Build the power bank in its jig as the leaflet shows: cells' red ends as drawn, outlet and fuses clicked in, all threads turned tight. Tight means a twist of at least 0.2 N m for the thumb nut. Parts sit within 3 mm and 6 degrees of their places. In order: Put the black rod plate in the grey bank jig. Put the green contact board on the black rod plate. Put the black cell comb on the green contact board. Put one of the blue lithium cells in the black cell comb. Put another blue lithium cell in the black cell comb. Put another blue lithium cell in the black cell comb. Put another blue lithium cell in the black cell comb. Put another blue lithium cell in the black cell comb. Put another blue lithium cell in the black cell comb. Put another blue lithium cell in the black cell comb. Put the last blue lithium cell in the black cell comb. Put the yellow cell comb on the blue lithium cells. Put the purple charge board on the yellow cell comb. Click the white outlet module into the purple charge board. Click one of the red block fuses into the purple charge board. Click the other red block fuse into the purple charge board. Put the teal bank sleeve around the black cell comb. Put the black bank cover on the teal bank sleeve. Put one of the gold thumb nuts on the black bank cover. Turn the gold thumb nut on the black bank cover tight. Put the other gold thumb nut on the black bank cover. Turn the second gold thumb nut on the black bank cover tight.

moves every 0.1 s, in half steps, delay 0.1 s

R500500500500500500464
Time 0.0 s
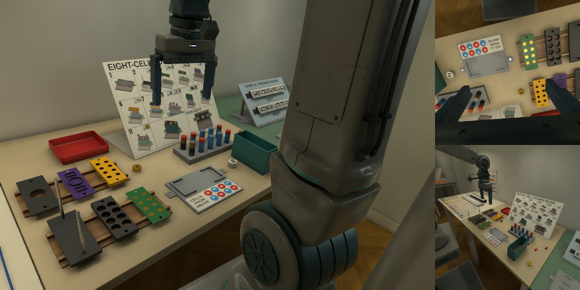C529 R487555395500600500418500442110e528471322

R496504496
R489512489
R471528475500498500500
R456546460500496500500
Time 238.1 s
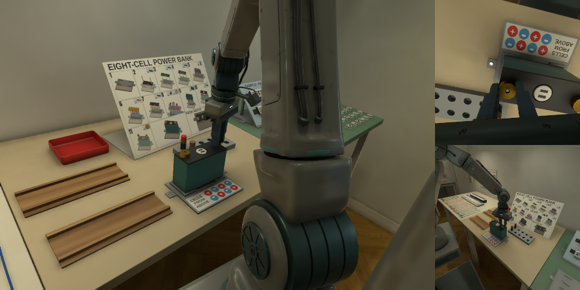C529 R510595424501600499443499418024e518481356

R500500502502610498500
R500500502500612498500
R500502502500612498500
R500502502502610500500
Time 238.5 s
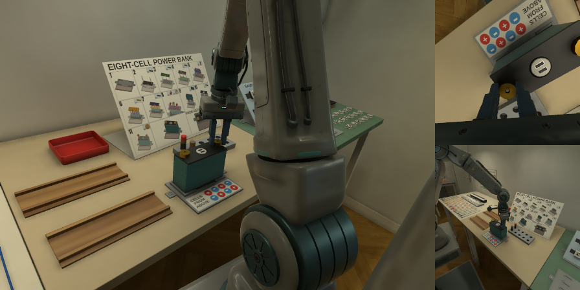C529 R510595424501600499401501483024e513482355

R500502502502610500500
R500502502502610498500
R500502502500610498500
R502502502500610498500
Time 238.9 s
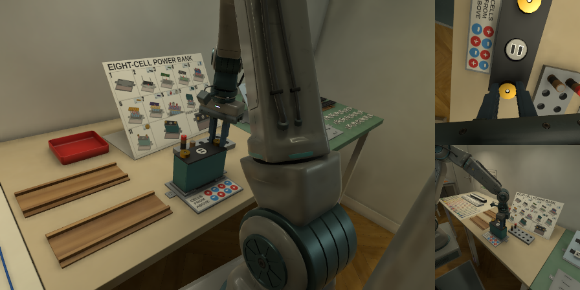C529 R510595424501600499419501558024e508483354

R502502502500610498500
R502502502500610498500
R502502502500610498500e457512496
R502502500500612498500
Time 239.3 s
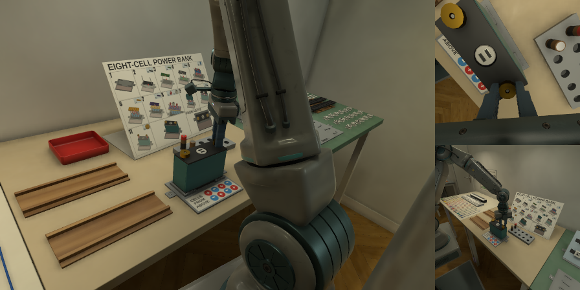C529 R510595424501600499483501599024e502484354

R502502500500612498500
R502502500500610498500
R500502500500610498500
R500504500500612498500
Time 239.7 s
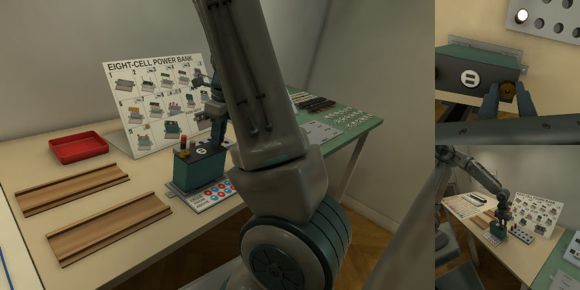C529 R510594424501600499557501582024e494487353

R500504500502614498500
R500502500502606500500
R500502500500570500500
hold
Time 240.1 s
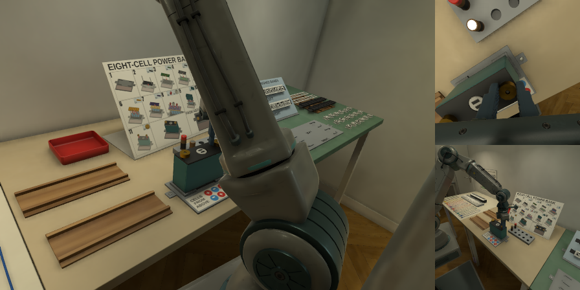C529 R511595424501600499598499521025e485492352

hold
hold
R500502500500546500500
R500502500500584500500
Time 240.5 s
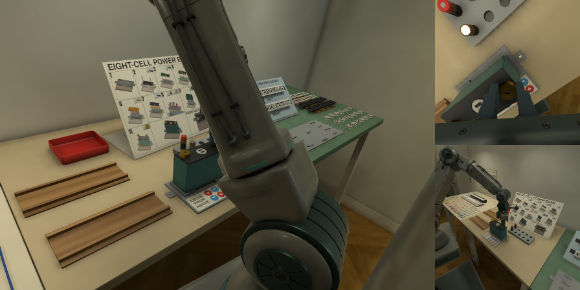C529 R510595424501600499599500513024e483493353

R500502498500570498500e462528500
R498502498500530498500
hold
R498502500
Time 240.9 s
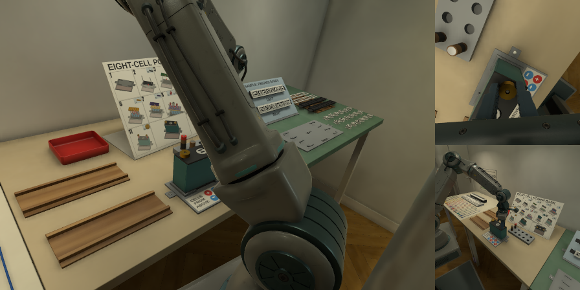C529 R511595424501600499597499474025e477497353

R498502500500500500510
hold
hold
hold
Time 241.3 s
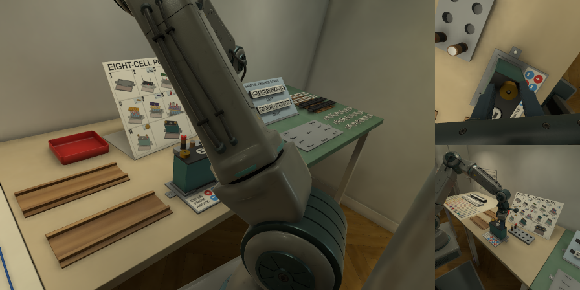C529 R510595424501600499597499474035e477497352

hold
hold
R502482500500488500500
R502462500500476500500
R502450500500468500500
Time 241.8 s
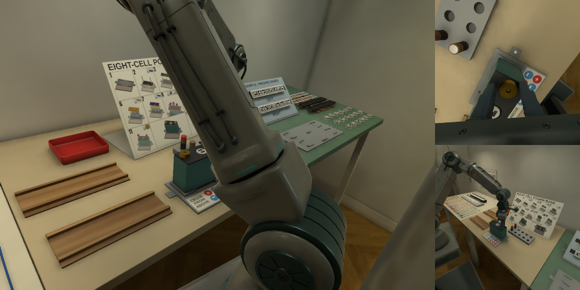C529 R510593424501600499598499479035e478497352

R502452498500466500500
R506456495500466500500
R509460491500466500535
R513466487500466500500
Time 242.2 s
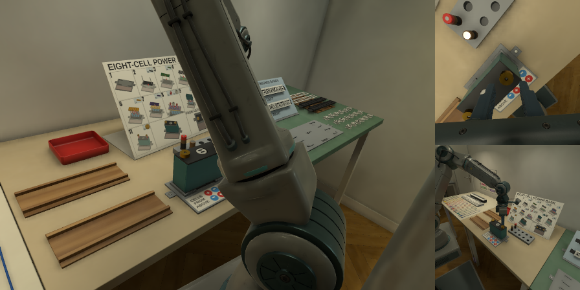C529 R511583424501600500600499503035e483491348

R516470482498464500500
R520472480498464500500
R520472480500466500500
R518474480500466500500
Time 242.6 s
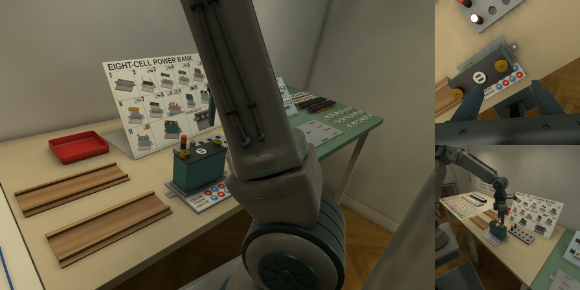C529 R515577420501600499596499528070e490485343

R518474480500466500500
R518476482500466500500
R516478484500470500500
R511486491500482500500
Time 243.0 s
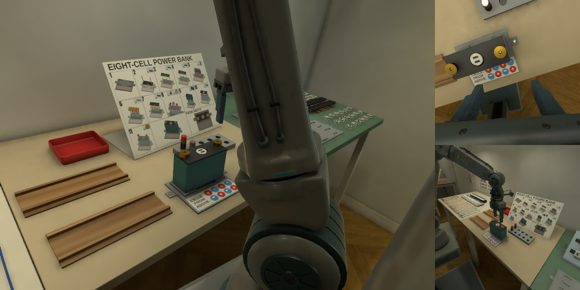C529 R518572416501600500586499551070e499480337

R504494498
hold
hold
hold
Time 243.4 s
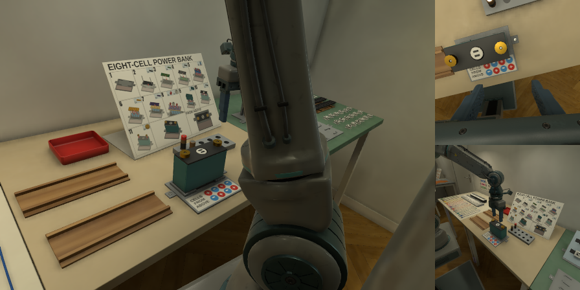C529 R519570415501600500583499555070e502478336

hold
hold
hold
hold
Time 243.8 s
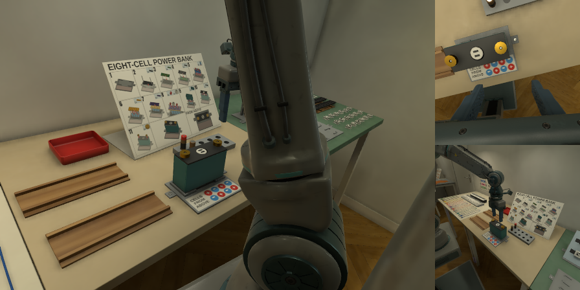C529 R519570415501600500583499555070e502478336

hold
hold
hold
hold
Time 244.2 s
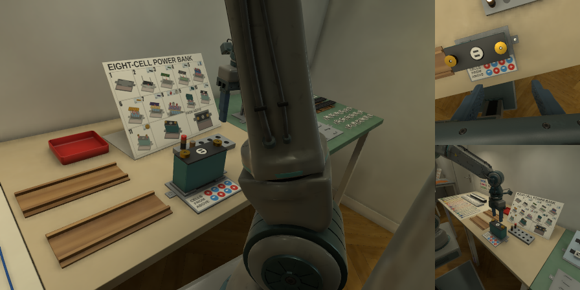C529 R519570415501600500583499555070e502478336

done
